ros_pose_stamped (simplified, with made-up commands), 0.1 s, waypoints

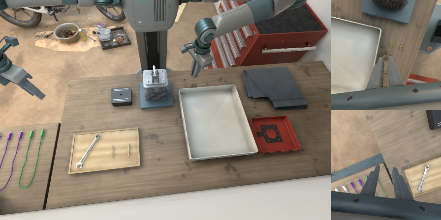R 559 -510 226, 0 0 -100, 52 85 0, 33. L 454 184 129, 0 1 -100, -94 -35 0, 12. Base. Camera 973 -44 813, -43 7 -90, 12 99 2
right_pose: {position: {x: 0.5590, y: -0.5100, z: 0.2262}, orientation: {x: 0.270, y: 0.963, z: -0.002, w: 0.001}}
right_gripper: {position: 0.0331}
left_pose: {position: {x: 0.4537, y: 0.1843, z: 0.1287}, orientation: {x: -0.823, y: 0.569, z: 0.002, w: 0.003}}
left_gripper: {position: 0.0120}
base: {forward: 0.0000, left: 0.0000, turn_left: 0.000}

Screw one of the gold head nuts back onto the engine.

right_pose: {position: {x: 0.5586, y: -0.5101, z: 0.2267}, orientation: {x: 0.268, y: 0.964, z: -0.001, w: 0.002}}
left_pose: {position: {x: 0.4853, y: 0.0757, z: 0.2104}, orientation: {x: -0.926, y: 0.378, z: 0.000, w: 0.003}}
left_gripper: {position: 0.0000}
base: {forward: -0.0001, left: -0.0002, turn_left: -0.001}
